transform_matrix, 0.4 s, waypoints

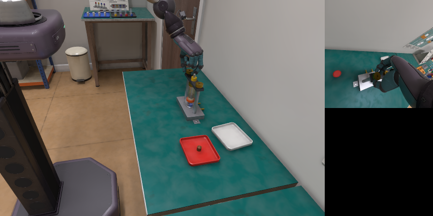R 587 -17 152, 0 0 -100, 75 -67 0, 21, tips 15 28 125, 24 65 125, 6 63 126, -10 40 66, -21 39 59. Base. Camera 306 -677 485, 21 78 -59, 97 -23 5
matrix: 0.665 0.747 0.000 0.587 0.747 -0.665 -0.003 -0.017 -0.003 0.002 -1.000 0.152; gripper: 0.021; thumb: 0.015 0.028 0.125; index: 0.024 0.065 0.125; middle: 0.006 0.063 0.126; ring: -0.010 0.040 0.066; little: -0.021 0.039 0.059
base: 0.000 0.000 0.000

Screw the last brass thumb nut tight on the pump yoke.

matrix: 0.806 0.592 0.000 0.586 0.592 -0.806 0.004 -0.018 0.002 -0.003 -1.000 0.151; gripper: 0.004; thumb: 0.017 0.045 0.119; index: 0.023 0.058 0.123; middle: 0.006 0.056 0.122; ring: -0.010 0.040 0.063; little: -0.021 0.039 0.057
